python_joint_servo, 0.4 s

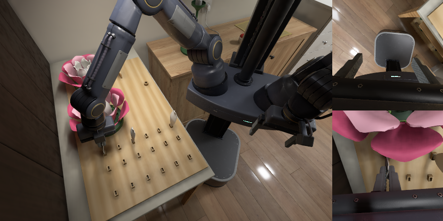R joints 17 37 -11 86 -20 42 117, 506 -441 108, 10 -9 -99, -75 65 -14, 5. L joints -32 14 -2 127 -22 51 45, 302 101 203, 0 0 -100, 0 -100 0, 100. Torso joints 570. Base. Camera 666 -121 684, -55 -22 -80, -39 92 2
right.servo_j([0.302, 0.646, -0.198, 1.505, -0.344, 0.732, 2.050])
right.gripper.move(0.005)
left.servo_j([-0.553, 0.246, -0.038, 2.222, -0.382, 0.890, 0.791])
left.gripper.move(0.100)
torso.move(0.570)
base.move(0.000, 0.000, 0.000)

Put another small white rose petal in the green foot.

right.servo_j([0.291, 0.619, -0.198, 1.497, -0.339, 0.772, 2.044])
right.gripper.move(0.006)
